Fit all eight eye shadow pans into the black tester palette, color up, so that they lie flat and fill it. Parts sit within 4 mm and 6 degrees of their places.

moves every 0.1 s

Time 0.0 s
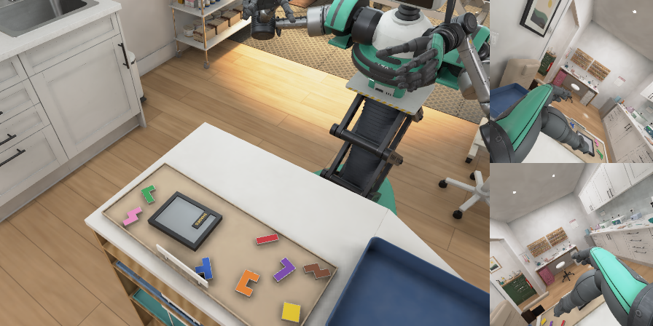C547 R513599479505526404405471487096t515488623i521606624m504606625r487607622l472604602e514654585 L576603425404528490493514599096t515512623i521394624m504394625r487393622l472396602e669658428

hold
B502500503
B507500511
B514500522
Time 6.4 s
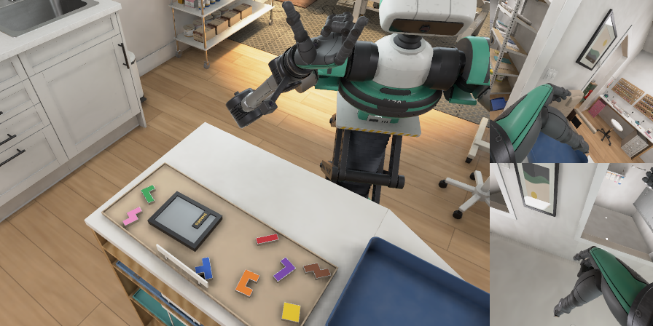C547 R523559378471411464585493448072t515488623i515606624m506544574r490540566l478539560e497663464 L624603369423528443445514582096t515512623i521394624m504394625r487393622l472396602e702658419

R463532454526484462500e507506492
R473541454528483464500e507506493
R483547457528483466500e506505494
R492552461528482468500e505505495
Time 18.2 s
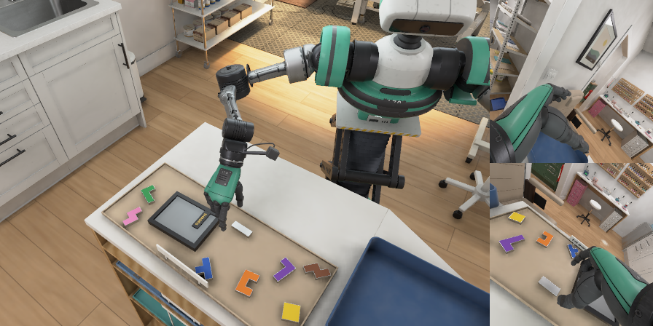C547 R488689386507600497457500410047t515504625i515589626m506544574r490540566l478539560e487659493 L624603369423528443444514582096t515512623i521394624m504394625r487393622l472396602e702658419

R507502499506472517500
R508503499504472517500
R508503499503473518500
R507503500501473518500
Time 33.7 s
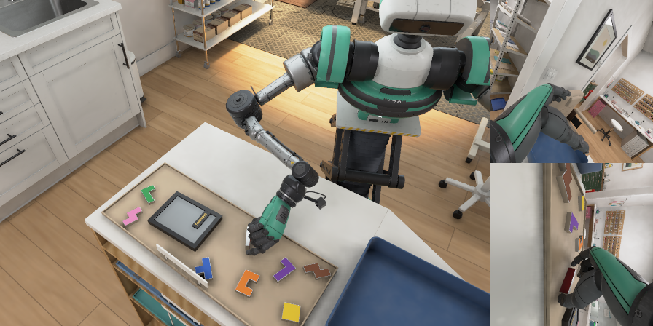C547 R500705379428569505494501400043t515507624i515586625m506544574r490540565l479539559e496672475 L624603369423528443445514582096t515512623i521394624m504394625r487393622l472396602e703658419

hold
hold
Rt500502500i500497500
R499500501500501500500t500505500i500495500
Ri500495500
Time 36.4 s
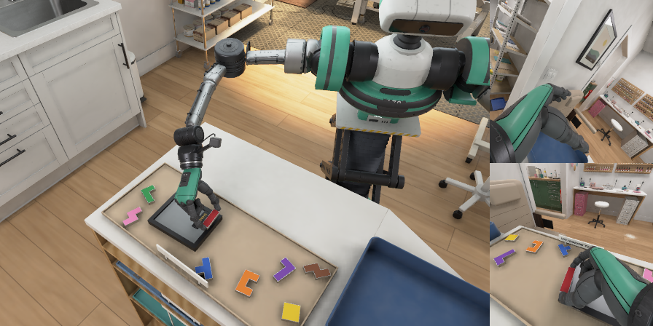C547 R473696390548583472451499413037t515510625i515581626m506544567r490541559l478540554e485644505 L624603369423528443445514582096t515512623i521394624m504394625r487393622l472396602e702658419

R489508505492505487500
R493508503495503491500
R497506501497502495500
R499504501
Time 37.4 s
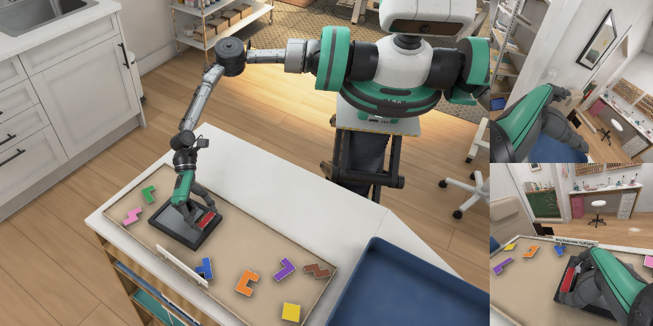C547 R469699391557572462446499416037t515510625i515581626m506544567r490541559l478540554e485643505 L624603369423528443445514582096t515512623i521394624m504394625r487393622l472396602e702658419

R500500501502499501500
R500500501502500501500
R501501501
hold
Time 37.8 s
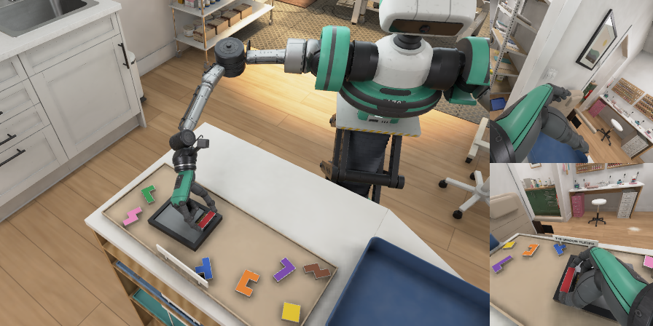C547 R469699391557574464446500416037t515510625i515581626m506544567r490541559l478540554e485644505 L624603369423528443445514582096t515512623i521394624m504394625r487393622l472396602e702658419

hold
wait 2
R500500500t500503500i500497500
Rt500499500i500499500
R500500500i500501500
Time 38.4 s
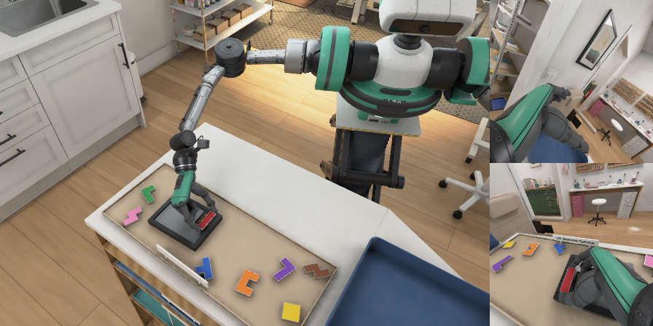C547 R469700391557574464446500416038t515510625i515581626m506544567r490541559l478540554e485644505 L624603369423528443445514582096t515512623i521394624m504394625r487393622l472396602e702658419

Rt500498500i500502500
Rt500498500i500503500
Rt500497500i500503500
R500498500t500499500i500504500m500500503r500500502l500500502
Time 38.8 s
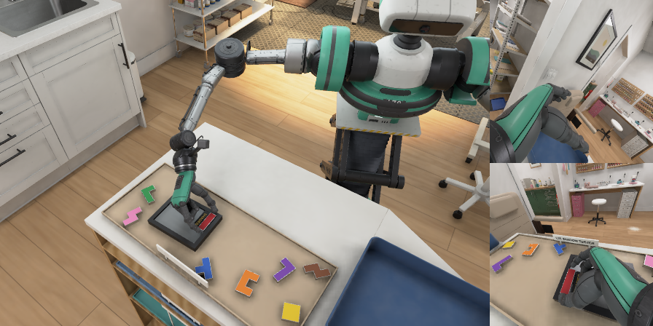C547 R469700391557574464446500416041t515508625i515584626m506544567r490541559l478540554e485644505 L624603369423528443445514582096t515512623i521394624m504394625r487393622l472396602e702658419

R500496500m500500505r500499504l500500503
R500494500m500500506r500499505
R501493501r500499503
R501495501500499500500m500500502r500500502l500500502
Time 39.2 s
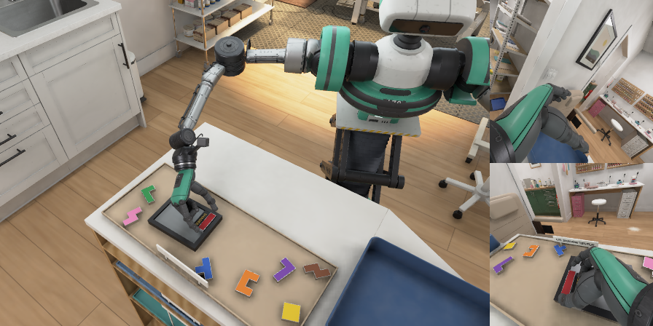C547 R469698391557574464446500416043t515507625i515587626m506544572r490540564l478540557e485643505 L624603369423528443445514582096t515512623i521394624m504394625r487393622l472396602e702658419

Rm500500501r500500502
Rl501499502
Rm500500501
R501499499t500502500l501499501
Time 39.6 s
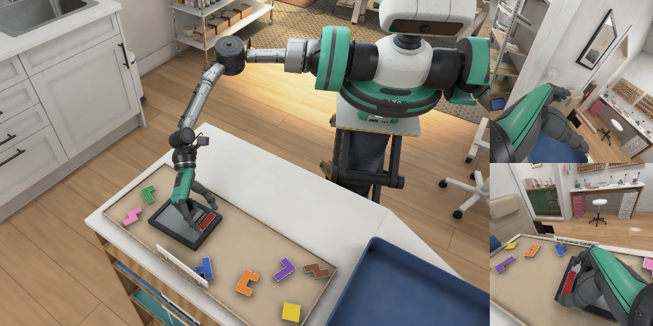C547 R469697391557574464447500415043t515507625i515587626m506544574r490540566l479539559e485642505 L624603369423528443445514582096t515512623i521394624m504394625r487393622l472396602e702658419

R507494496500499500500t500504500i500494500
R516489492500496501500i500492500
R529489485501492501500t500503500i500497500e501521494
R540491479501488501500t500503500i500497500e502533485
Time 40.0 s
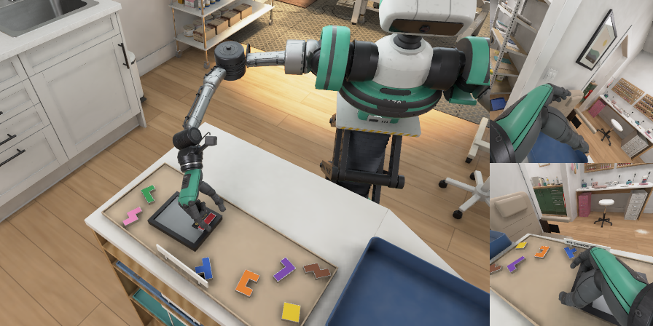C547 R476694388559574468452500412036t515511625i515581626m506544574r490540566l479539559e485646504 L624603369423528443445514582096t515512623i521394624m504394625r487393622l472396602e702658419

R545493475501486502500t500503500e505538479
R546496475501485502500t500499500i500499500e507534472
R546498475500485502500t501505499i501494499m500500498r500500498l500500499
R546499475500485502500t500502500i500499500m499500500r499500500l500500501
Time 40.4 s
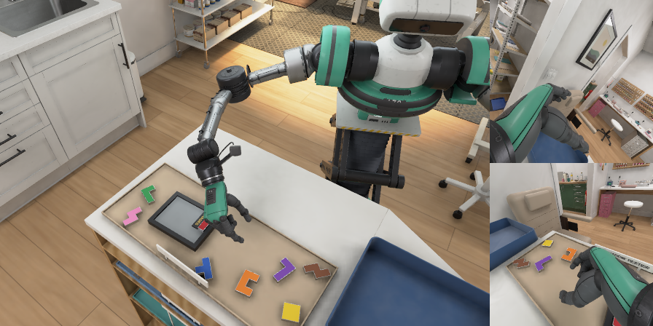C547 R498693377562577483474500403030t515515624i515577625m506544573r490540565l479539559e487661493 L624603369423528443445514582096t515512623i521394624m504394625r487393622l472396602e703658419

R546501476500485502500i500501500m500500501l500500501
R546501476500485502500m500500501r500500501
R546503476500484503500
R546504476500485503500
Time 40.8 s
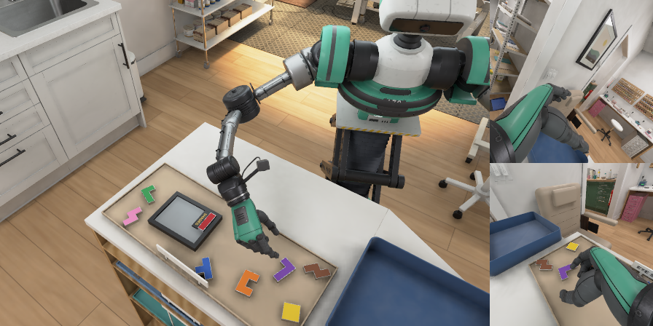C547 R517694367562579498497500400032t515514625i515579626m506544574r490540566l479539560e494668477 L624603369423528443444514582096t515512623i521394624m504394625r487393622l472396602e703658419

R546506476500485502500
R545507477500485502500
R540508479499487502500
R533510483499490502500
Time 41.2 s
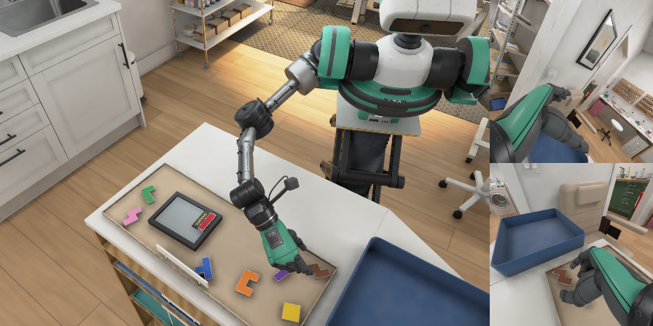C547 R535697358559580510517500401032t515514625i515579626m506544574r490540566l479539560e503671461 L624603369423528443444514582096t515512623i521394624m504394625r487393622l472396602e703658419

R522510489499493501500
R513509494
R505506498500499500500
R501504500
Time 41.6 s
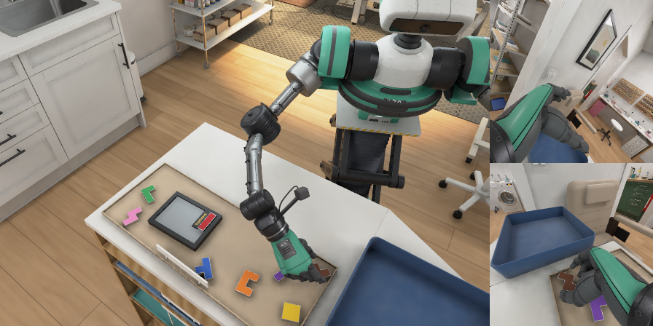C547 R540701356558581513522500402032t515514625i515579626m506544574r490540566l479539560e508672456 L624603369423528443445514582096t515512623i521394624m504394625r487393622l472396602e703658419

hold
hold
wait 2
R500501500
R500503500
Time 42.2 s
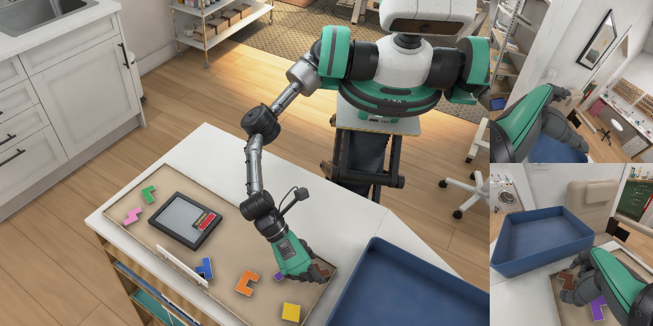C547 R540701356558581513522500402032t515514625i515579626m506544574r490540566l479539560e508673456 L624603369423528443445514582096t515512623i521394624m504394625r487393622l472396602e703658419

R500504501499499500500
R500504501
R500504501
R500505500
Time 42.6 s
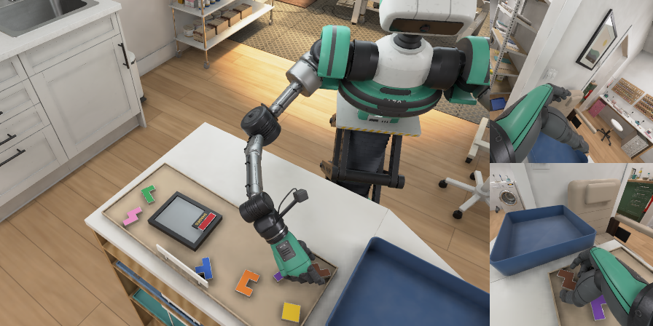C547 R540703356557581513523499403032t515514625i515579626m506544574r490540566l479539560e508673456 L624603369423528443445514582096t515512623i521394624m504394625r487393622l472396602e703658419

R500504500
R500504500e498498500
R500503500
R500503500
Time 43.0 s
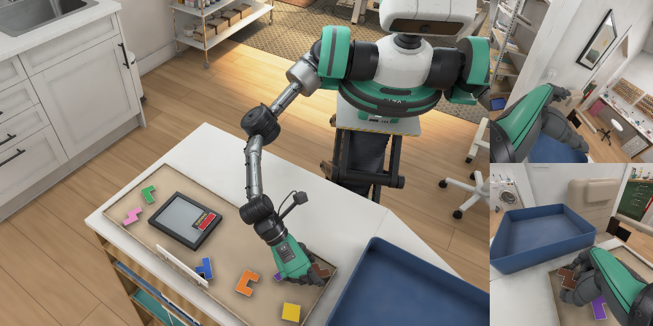C547 R540705356557581513523499403032t515514625i515579626m506544574r490540566l479539560e508673456 L624603369423528443445514582096t515512623i521394624m504394625r487393622l472396602e703658419

R500503500
R500500500
hold
hold
hold
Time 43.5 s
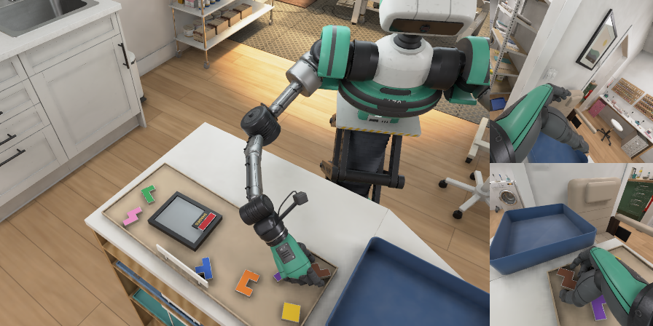C547 R540705356557581513523499403032t515514625i515579626m506544574r490540566l479539560e508673456 L624603369423528443445514582096t515512623i521394624m504394625r487393622l472396602e703658419

R500499501
hold
Rt500502500i500498500
Rt500506500i500495500
R500499500i500494500
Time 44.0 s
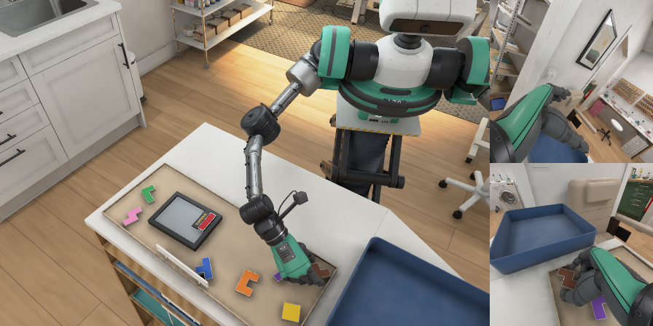C547 R540705356557581513523499403029t515517625i515577626m506544574r490540566l479539560e508673456 L624603369423528443445514582096t515512623i521394624m504394625r487393622l472396602e703658419

Rt500505500i500494500
Rt500504500i500494500
R500499500t500504500i500494500
Rt500503499i500496499r500500499l500500499
Rt501506499i501494499m500500497r500500497l500500497
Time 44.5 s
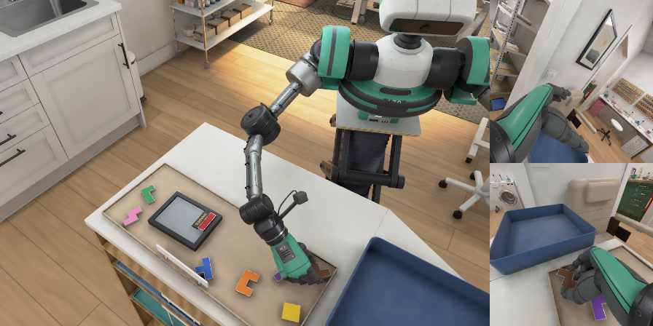C547 R540705356557581513523499403022t515520625i515572626m506543574r490540566l479539560e508673456 L624603369423528443445514582096t515512623i521394624m504394625r487393622l472396602e703658419

hold
Rt501508499i501493499m500500497r500500497l501500497
Rt500507499m500500497r500500497
R500499501m500500497r500500497l501501498
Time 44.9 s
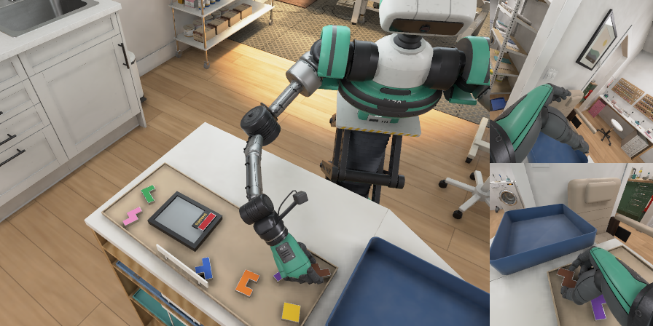C547 R540705356557581513523499403021t515521625i515571626m506544570r490540562l479539556e508673456 L624603369423528443445514582096t515512623i521394624m504394625r487393622l472396602e703658419

R494494503500501500500
R486488506500503500500m500500497r500501498l500501498
R473485512500506500500
R462485517500509500500
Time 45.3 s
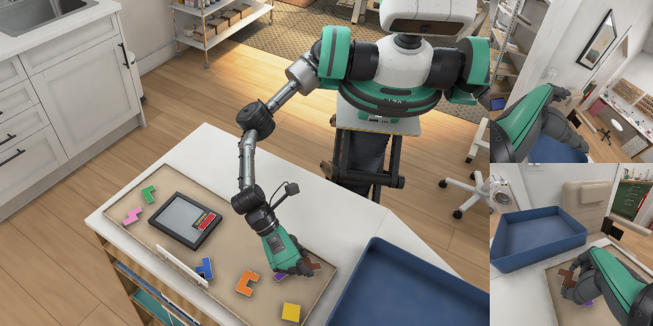C547 R532700359558581509517499401021t515521625i515571626m506544567r490541560l479541554e504672460 L624603369423528443445514582096t515512623i521394624m504394625r487393622l472396602e703658419

R454487520500512500500
R453489521500513500500
R453491521500513500500
R453493521501513500500e482488531
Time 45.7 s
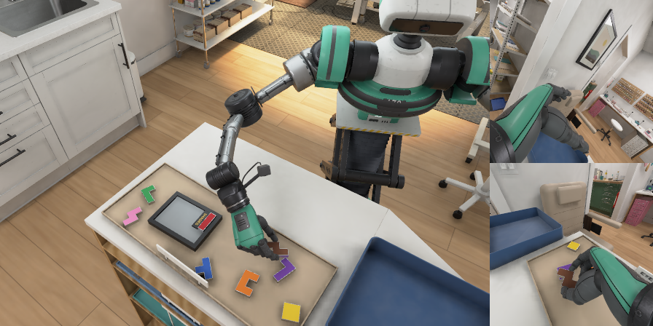C547 R512696367558581498498499400021t515521625i515571626m506544566r490541560l479541554e495669473 L624603369423528443445514582096t515512623i521394624m504394625r487393622l472396602e703658419

R453494521501513500500e484486530
R453494521500513500500e486486530
R453495521500513500500
R453496521500514500500
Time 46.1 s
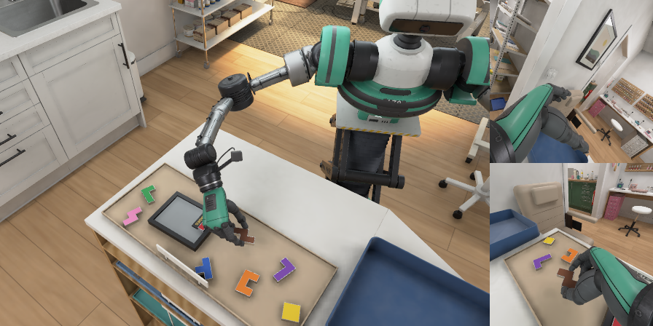C547 R492693376557581487478499402021t515521625i515571626m506544566r490541560l479541554e489664486 L624603369423528443445514582096t515512623i521394624m504394625r487393622l472396602e703658419

R453497521500514500500
R453498521500514500500
R453500521500513500500
R454501521500513500500
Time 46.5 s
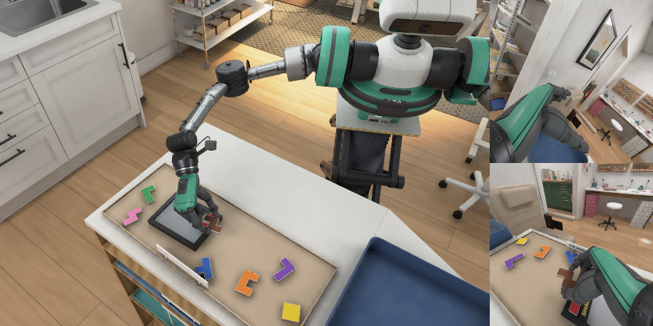C547 R472693384553581476459499409021t515521625i515571626m506544566r490541560l479541554e486657496 L624603369423528443445514582096t515512623i521394624m504394625r487393622l472396602e702658419

R458503519500512500500
R464505516500511500500
R475506511500508500500
R485506507500504501500
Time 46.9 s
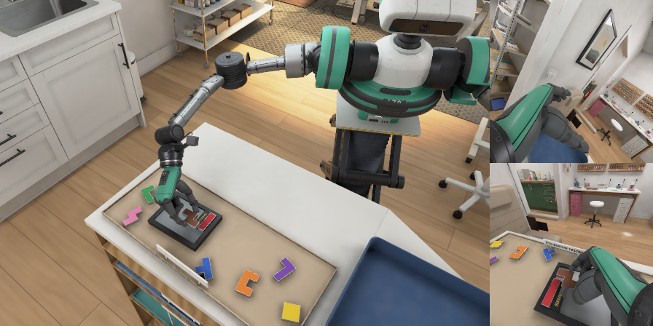C547 R459695389550581469448499415021t515521625i515571626m506544566r490541560l479541554e485653501 L624603369423528443445514582096t515512623i521394624m504394625r487393622l472396602e702658419

R492505504501502501500
R496504502
R500502500500500500500
R501501500
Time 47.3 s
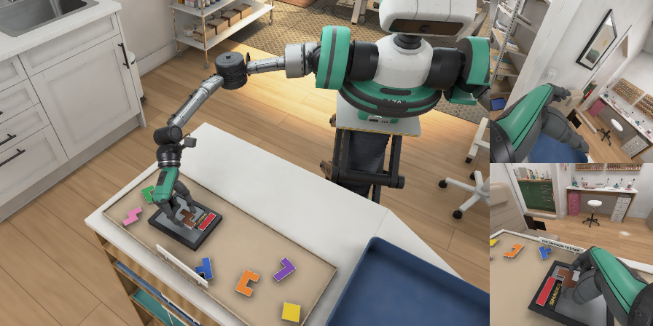C547 R457697390549581468446499416021t515521625i515571626m506544566r490541560l479541554e485653501 L624603369423528443445514582096t515512623i521394624m504394625r487393622l472396602e702658419

hold
Rt502507499r499501499
hold
hold
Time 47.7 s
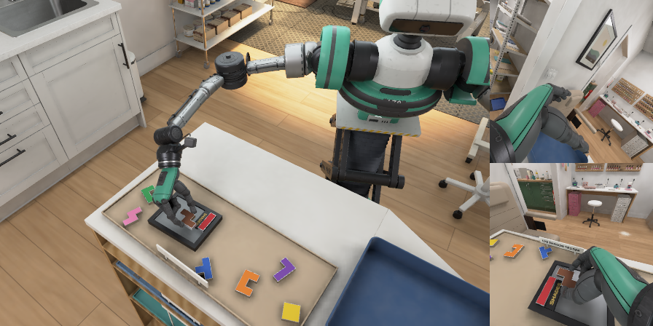C547 R457697390549581468446499416021t516521625i515571626m506544566r490541559l479541554e485653501 L624603369423528443445514582096t515512623i521394624m504394625r487393622l472396602e702658419

R500500500
R500502499
R500504499
R499504500
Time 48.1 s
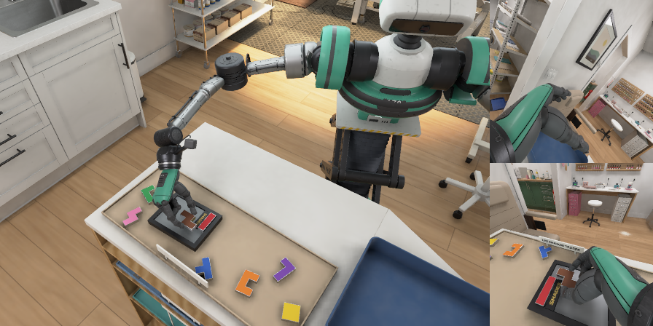C547 R457698390549581468446499416021t516521625i515571626m506544566r490541559l479541554e485654500 L624603369423528443445514582096t515512623i521394624m504394625r487393622l472396602e702658419

R499504500
R500504500e500499499
R501504500
R500503500t499507499
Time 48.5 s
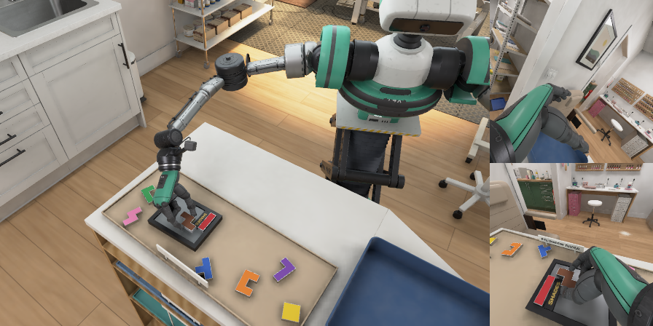C547 R457699390549581468446499416021t516521625i515571626m506544566r490541559l479541554e486654500 L624603369423528443445514582096t515512623i521394624m504394625r487393622l472396602e703658419

R500504500
R500503500
hold
hold
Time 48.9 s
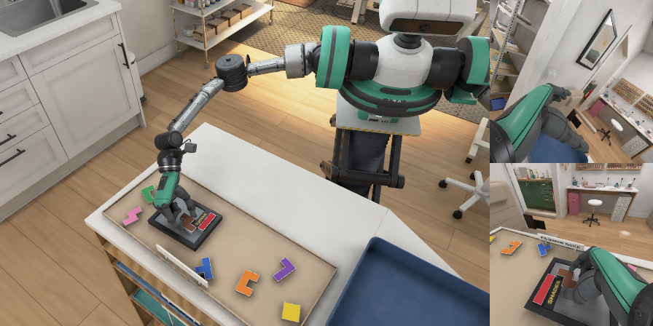C547 R457701390549581468446499416021t515521625i515571626m506544566r490541559l479541554e486655500 L624603369423528443445514582096t515512623i521394624m504394625r487393622l472396602e703658419

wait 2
R500501500t501506499i500494499
Rt500502500i500497500
Rt500499500i500501500
Rt500499500
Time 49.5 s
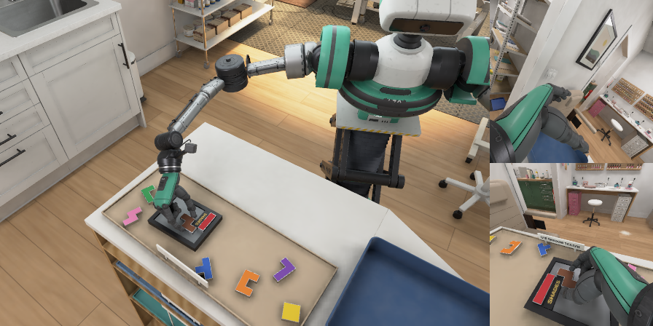C547 R457701390549581468446499416022t515520625i515572626m506544566r490541559l479541554e486655500 L624603369423528443445514582096t515512623i521394624m504394625r487393622l472396602e703658419

Rt500498500i500502500
Rt500498500i500502500
Rt500496500i500505500
Rt500498500m500500504r500499503l500499502
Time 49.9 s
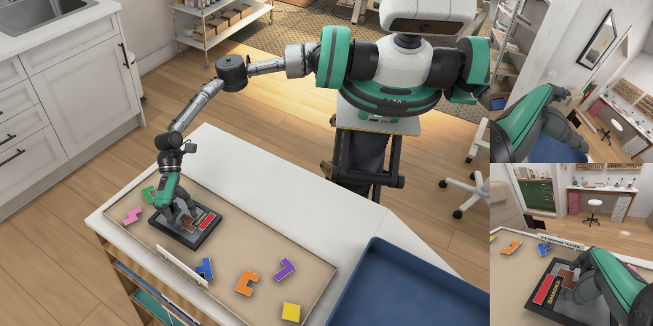C547 R457701390549581468446499416027t515518625i515575626m506544566r490541559l479541554e486655500 L624603369423528443445514582096t515512623i521394624m504394625r487393622l472396602e703658419

Ri500502500m500500506r500498503l500499504
R500499501t500499500i500501500m500500506r500498503
R500495501t500493500i500506500r500499503l501499503
R502491499t500488500i500511500m500500502l500500502
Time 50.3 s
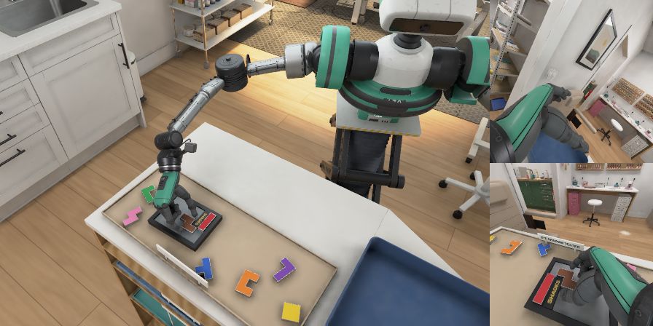C547 R457700390549581468446499416031t514515625i515579626m506543573r490539563l478539558e486654500 L624603369423528443445514582096t515512623i521394624m504394625r487393622l472396602e703658419

R508487496500501499500i500510500r500500502l500500502
R517486491500502499500i500506499
R531487484500505500500r500501501
R542489478500507500500r500501501l501500500
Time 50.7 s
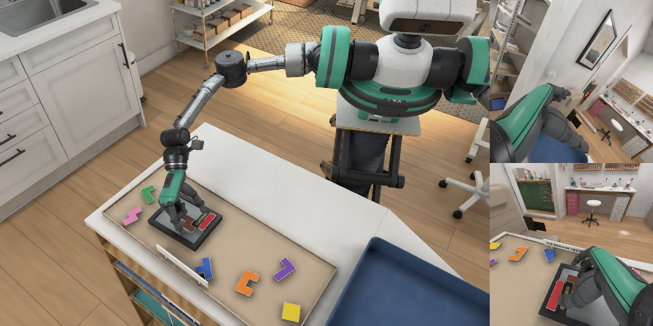C547 R464695386548581467443500418046t515505625i515589625m506543574r490539565l478539560e485651501 L624603369423528443445514582096t515512623i521394624m504394625r487393622l472396602e703658419

R548492476500507500500r500501501
R549495475500508500500
R548498475499508499500
R548500475499508499500
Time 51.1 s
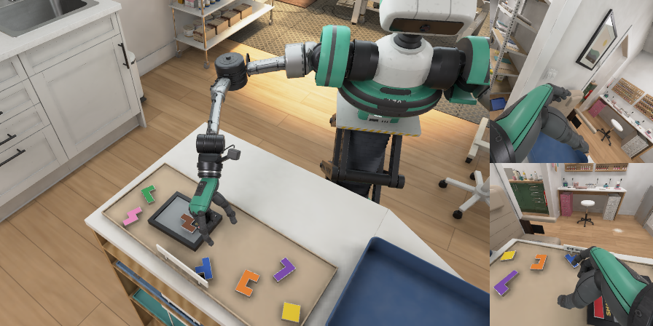C547 R484693376544581461435499424047t515504625i515589625m506543574r490540566l479539560e486654498 L624603369423528443444514582096t515512623i521394624m504394625r487393622l472396602e703658419

R548501475500509500500
R548502475500509500500
R547504474500509500500
R546506475500508500500
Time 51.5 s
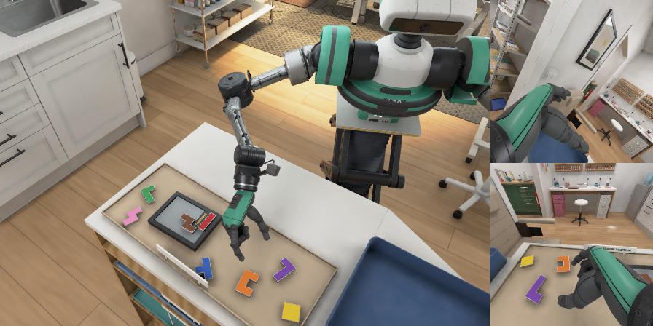C547 R504695365539581456426500433047t515504625i515589625m506543574r490540566l479539560e490666487 L624603369423528443444514582096t515512623i521394624m504394625r487393622l472396602e703658419

R541507479499507500500
R533510484499506500500
R521511489
R512509493500502500500
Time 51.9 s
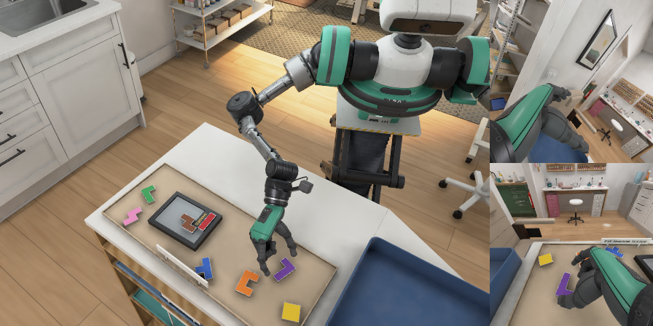C547 R518698357535581453421499439047t515504625i515589625m506543574r490540566l479539560e497675477 L624603369423528443444514582096t515512623i521394624m504394625r487393622l472396602e703658419

R505506497
R502503500
hold
hold
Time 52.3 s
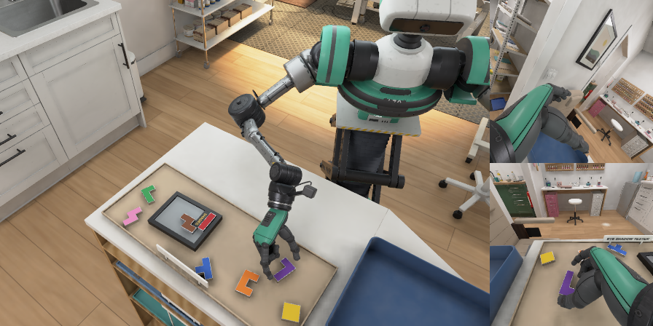C547 R519700357535581452420499440047t515504625i515589625m506543574r490540566l479539560e498676476 L624603369423528443445514582096t515512623i521394624m504394625r487393622l472396602e703658419

R500500500
R500501500
R500503500e498498500
R500504500
R500504501
